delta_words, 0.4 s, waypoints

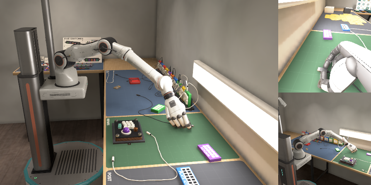R 285 661 1229, 52 85 -3, -7 0 -100, 1, tips 25 49 154, 26 80 156, 9 62 94, -14 57 85, -30 57 76. Base. Camera 659, 0 35 94, 100 -1 0

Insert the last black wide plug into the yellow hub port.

R up 7 near 1 tipaway 0 close 1t500506498i501494497m500502495r499501496l500502496
